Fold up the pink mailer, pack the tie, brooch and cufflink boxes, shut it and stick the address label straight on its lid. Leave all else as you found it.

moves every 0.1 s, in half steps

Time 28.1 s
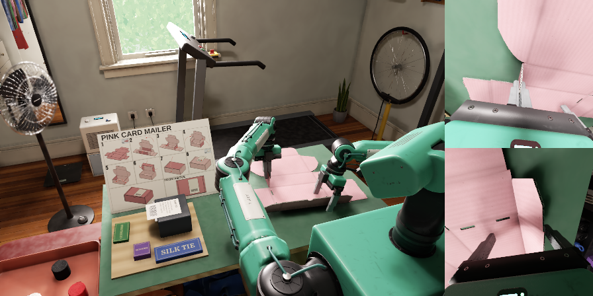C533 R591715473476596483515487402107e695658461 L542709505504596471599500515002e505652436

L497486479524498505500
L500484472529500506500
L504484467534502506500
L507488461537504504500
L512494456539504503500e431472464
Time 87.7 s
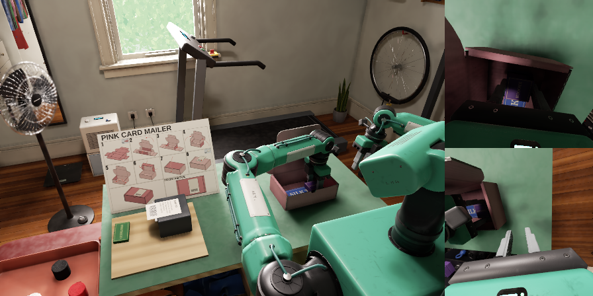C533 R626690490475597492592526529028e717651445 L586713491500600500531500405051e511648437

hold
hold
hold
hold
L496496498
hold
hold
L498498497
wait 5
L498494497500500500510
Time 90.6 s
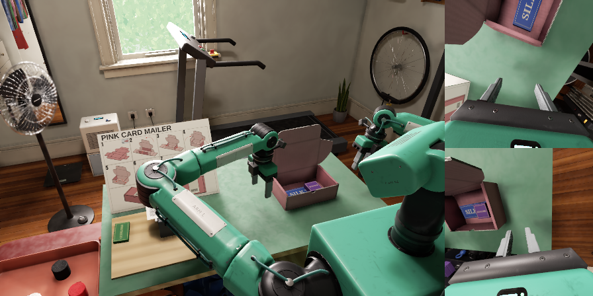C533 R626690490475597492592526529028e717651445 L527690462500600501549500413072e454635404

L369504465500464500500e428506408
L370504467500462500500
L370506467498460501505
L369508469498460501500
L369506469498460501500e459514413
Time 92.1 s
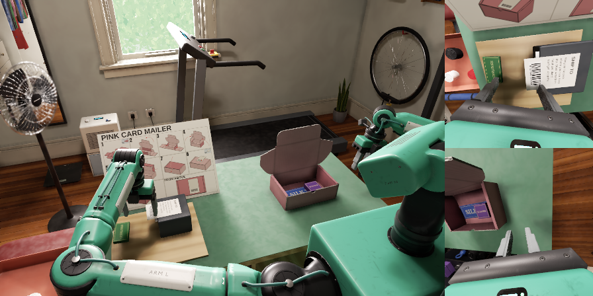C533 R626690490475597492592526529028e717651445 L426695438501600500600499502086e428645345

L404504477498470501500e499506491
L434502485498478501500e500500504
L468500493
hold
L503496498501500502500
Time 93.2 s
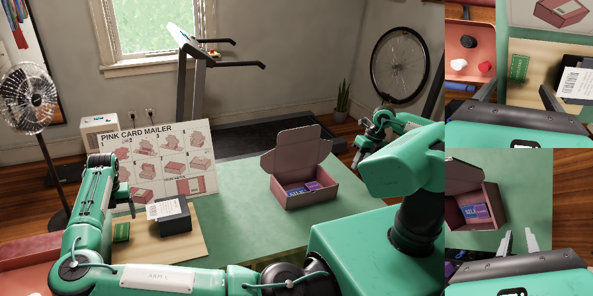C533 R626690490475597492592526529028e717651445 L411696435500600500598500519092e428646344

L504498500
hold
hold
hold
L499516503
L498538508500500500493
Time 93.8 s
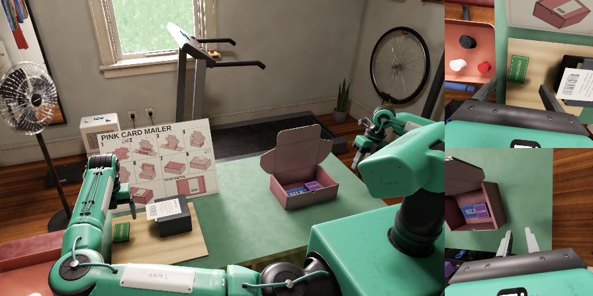C533 R626690490475597492592526529028e717651445 L411698436500600500598500519092e428646344

L495556512
L495560512500500500484
L500556507
L501548502501500502496
L502536499
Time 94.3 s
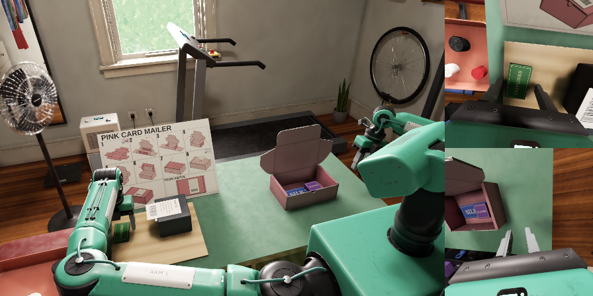C533 R626690490475597492592526529028e717651445 L410713438500600500598500519071e428650347

L502524499
L502512499
hold
hold
L501496497502500499460
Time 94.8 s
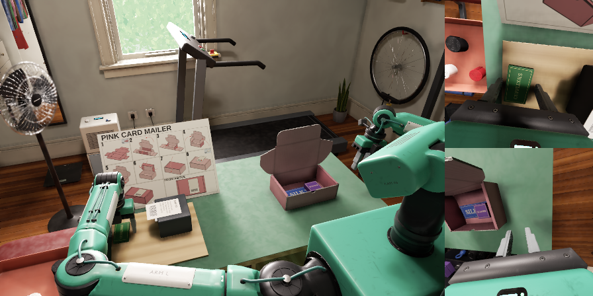C533 R626690490475597492592526529028e717651445 L410715438500600500598500519071e428651347

L501496497502500499460
L501498497500500500460
L502498499500500500460
L502498499500500500490
L502498499500500500490
L502498499500500500490
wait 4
L502480499
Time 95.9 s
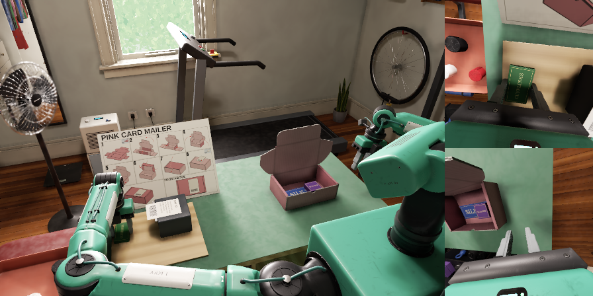C533 R626690490475597492592526529028e717651445 L410715438500600500598500519049e428651347

L502456499
L501424497e501478502
L505402497498502501500e502470508
Re497496502 L527396503498508501500e503468510
L556406509500516500500
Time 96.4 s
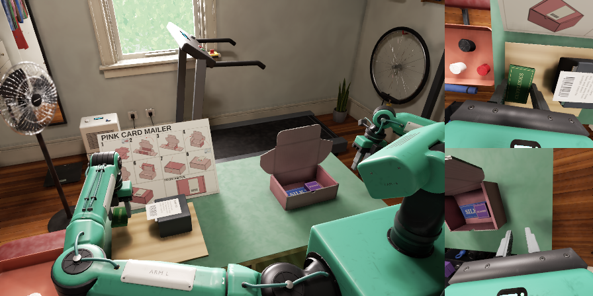C533 R626690490476597492592526529028e717651445 L413694439500600500599500515049e428645347

L588432516500526500500
L610458519500534500500
L626478522500540500500
L631488523500542500500e506490538
L633498522499542498500e509484548
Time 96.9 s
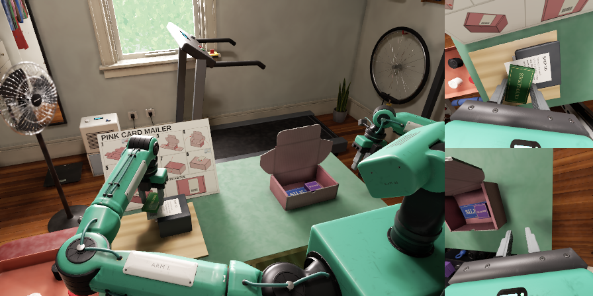C533 R626690490475597492592526529028e717650445 L443686445499600500598501483049e429642352

L634500524499540498500
L634502524500540500500
L635502526500542500500
L636502523500542500500e523486577
L636504523499542498500e528486581
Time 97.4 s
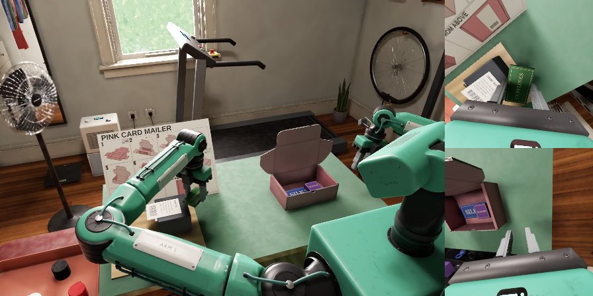C533 R626690490475597492592526529028e717650445 L477687451499600500586501448049e433639368

L633504522501542497500e535486584
L633502522501542497500e543486591
L633502522500540500500
R497498499 L632502525500540500500
R485500502502500496500 L631504526502540499500
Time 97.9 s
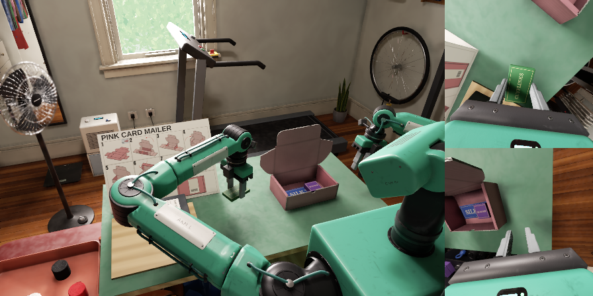C533 R626690491476597492592526529028e717650445 L512688459499600499561500421049e445636391

R468502505504500491500 L627502528502538499500e568492590
R442502508506500483500 L623504528502534499500e576492588
R422504513508500477500 L620504532499532498500e585496587
R413508513508498474500 L616506537499528498500e586502580
R418516515509500476500 L611504544502522499500e592504576
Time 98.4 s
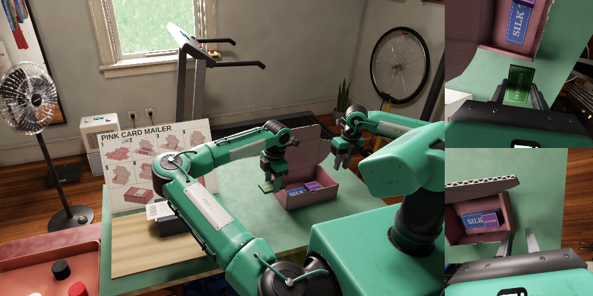C533 R609692494493600497595508531028e700647458 L543690468499600499535499406049e465634414

R441530509508500482500 L604506553502514499500e596508569
R464546505506500490500 L599508559502508499500e596510562
R483558503502500496500 L589514562502504499500e593512553
R494558501 L575522558
R500548500 L546542540
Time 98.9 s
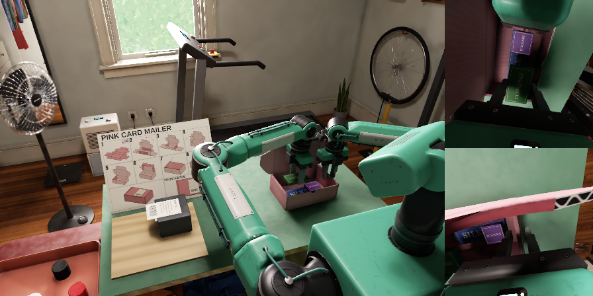C533 R602705496500600500595500531028e689650464 L566694483499600499530499405049e489636429

R499530498 L520560518
R498516497 L502564503
R496504498500500500472 L497558499
R499500498 L496546498e502524503
R501502497 L498540497e501518502
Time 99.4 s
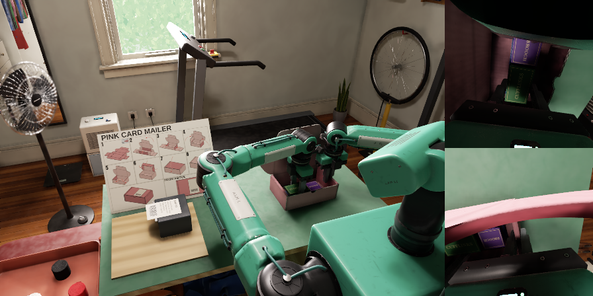C533 R602709496500600500595500531009e689652464 L567709485500600500530500405049e493645431

R501504497 L499528498
R501508497 L499520498
L499510498
hold
hold
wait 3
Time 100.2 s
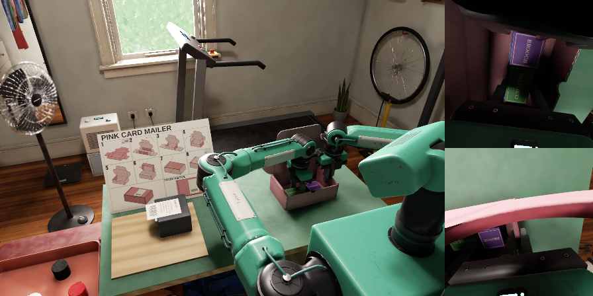C533 R602709496500600500595500531009e689652464 L568713485500600500530500405049e493647432

L497496499500500500510
L499472498500500500509
L498440497
L494408494502500499500
L483396491503500494500e474450483
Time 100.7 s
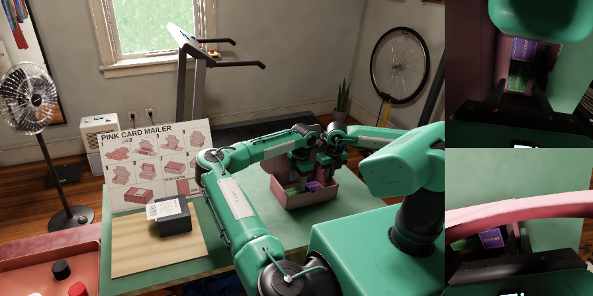C533 R602709496500600500595500531009e689652464 L567700484501600501530500405058e492642431

L449414476508500474500e409480455
L414442464513500455489e347522420
L389464460518500439500e323558390
L390472469519500433487e335578371
Re498506501 L398476487520500431500e369592373
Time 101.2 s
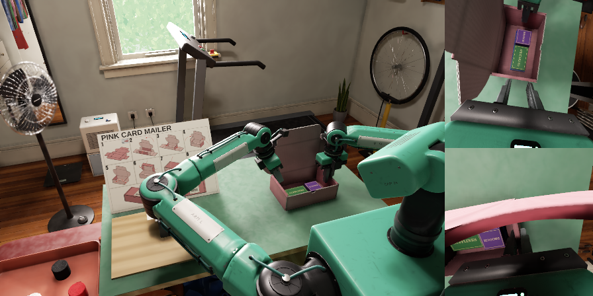C533 R602709496500600500595500531009e689652464 L545687477545588514530500405034e457647409

R501508497 L408476509521500432488
L416478535519500436500
L422482557516500444491
L437490575511498463500
L459498584506498483497e527524535
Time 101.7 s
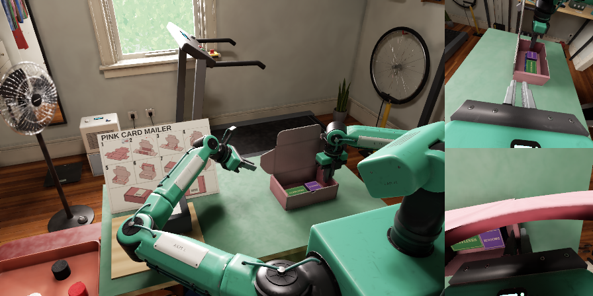C533 R602709496500600500595500531009e689652464 L525683489578557525530500405009e444668392

L494502577503500494500e538504554
L522502561
L544502537
L554500510500498500504
L552500482
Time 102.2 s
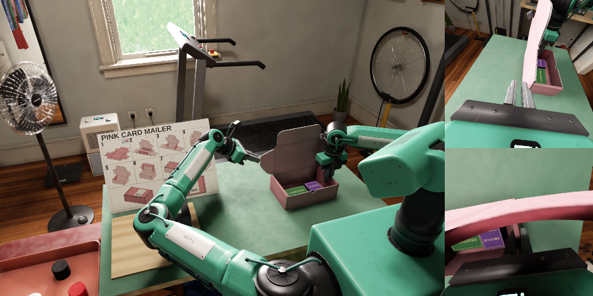C533 R602709496500600500595500531009e689652464 L533683500579556525530500405014e452668402

L545500462500500500526
L546500468
L559500482500500500522e511494515
L569500499
L571498510
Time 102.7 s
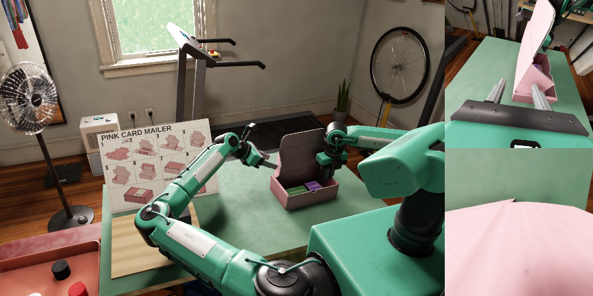C533 R602709496500600500595500531009e689652464 L546683495579556525530501405056e453668403

L559500519
L547498521500500500484
L527498519
L508498514500500500466
hold
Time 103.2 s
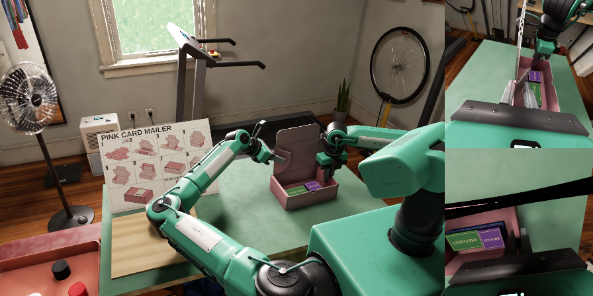C533 R602709496500600500595500531009e689652464 L554683500579556525530500405019e460668410

hold
L500500500
L500500500500498500490
L500500500500498500490
L499498498500500500495
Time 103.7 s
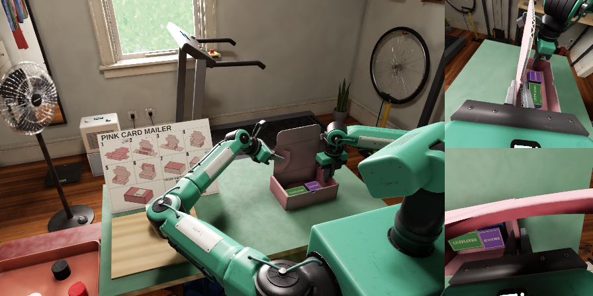C533 R602709496500600500595500531009e689652464 L554683500579556525530500405007e460668410

L499498498500500500495
L500498500
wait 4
L498500501
hold
hold
R501504497
R501500497
hold
R501494497500500500510
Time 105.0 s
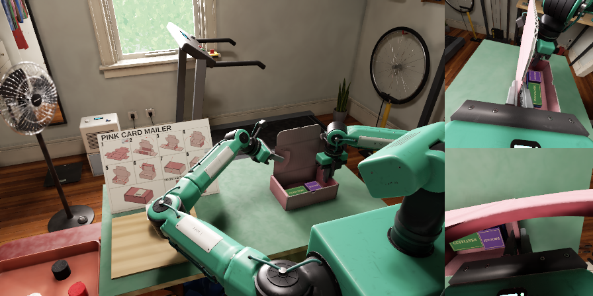C533 R602709496500600500595500531009e689652464 L554683500579556524529499404006e460668410

R501472495500500500508
R504444491498504501506
R517426493490520506500
R530424496478538510500
R540438502471550514500e536488482
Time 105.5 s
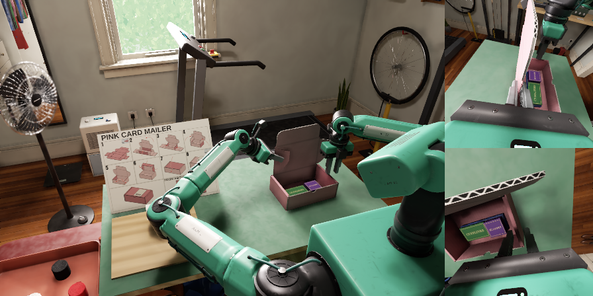C533 R605696495495600493598506518025e693648462 L554683500579556525530500405006e460668410

R541456504468556516496e538496478
R541470506466560517500e538506478 Le502496503
R537474508464560518497e535516480
R531472514466558517500e535510477
R527482514466558517500e532516479
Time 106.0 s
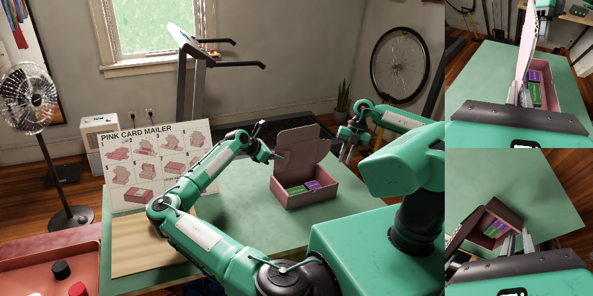C533 R615687498471592472591517463017e704649456 L554683500579556525530500405006e459667410

R520482518466560517500e527516482
R512484521466560517495e523514484
R508488526466560517500e523516484
R505488532466558517500e520514486
R499490549468556516500
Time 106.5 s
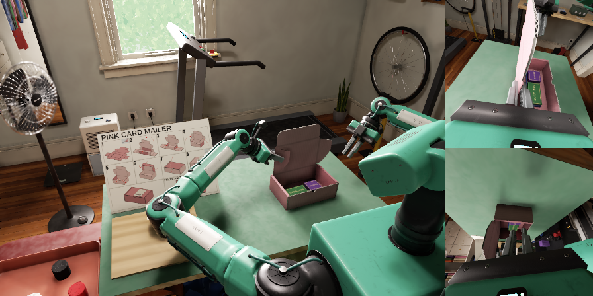C533 R619684505442576470555510417012e711653451 L554683500579556525530500405006e459667410

R490492566471552514500
R479496579481536511500
R472500579491516505497
R457500557
R445500529
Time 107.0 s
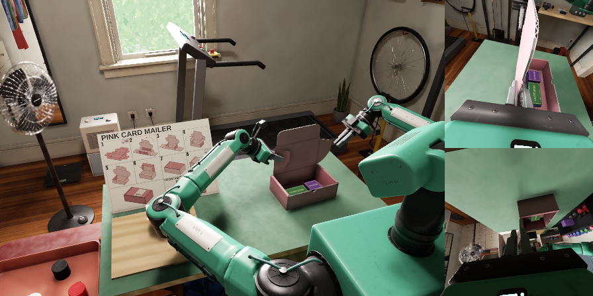C533 R613683523429567476531499405009e702655457 L554683500579556525530500405006e459667410

R444498495
R452498470503502501507
R471498450e516496491 Le504504502
R485498442500500500524
R475496445
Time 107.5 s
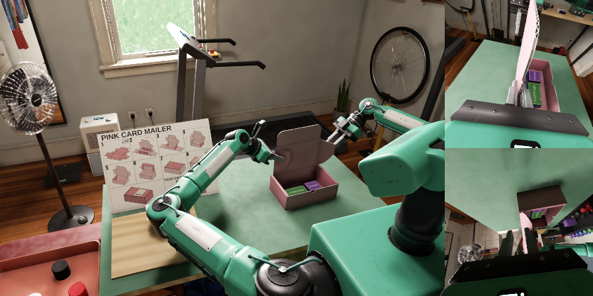C533 R604683516429567477531500405036e702654457 L554683500579556524529500404006e460667410

R461498453500498500521
R446498462
R441500470
R442498480500500500500
R453498490500500500484
